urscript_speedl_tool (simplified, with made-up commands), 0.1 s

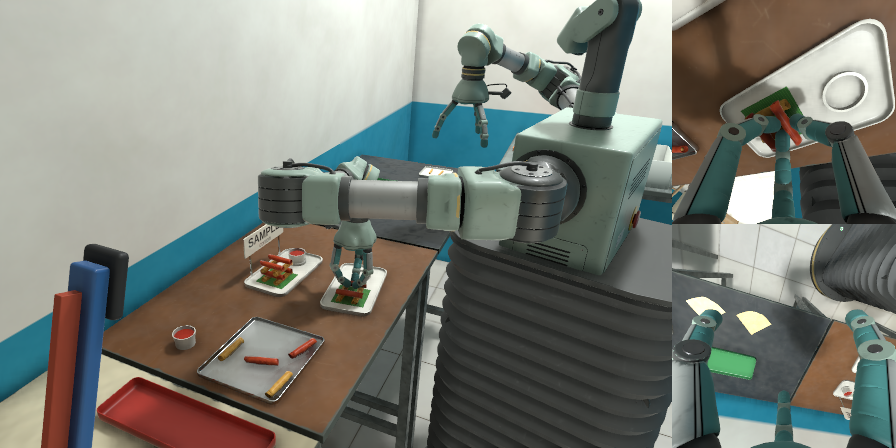R 359 357 1342, 0 100 0, -63 0 -78, 142, tips 0 -82 147, 71 41 147, -71 41 147. L 41 593 963, -3 99 -10, 29 10 95, 10, tips 0 16 147, 10 -7 145, -8 -7 145. Base. Camera 628, 0 42 91, 100 -1 0

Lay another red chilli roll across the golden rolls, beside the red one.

right: speedl(in_tool([0.000, 0.000, 0.000, 0.00, 0.00, 0.00]), a=5)
right: rq_move(0)
right: set_thumb([0.000, 0.000, 0.000])
right: set_index([0.000, 0.000, 0.000])
right: set_middle([0.000, 0.000, 0.000])
left: speedl(in_tool([-0.001, -0.001, 0.007, 0.00, 0.00, 0.00]), a=5)
left: rq_move(255)
left: set_thumb([0.000, 0.000, 0.000])
left: set_index([0.000, 0.000, 0.000])
left: set_middle([0.000, 0.000, 0.000])
set_base([0.000, 0.000, 0.00])
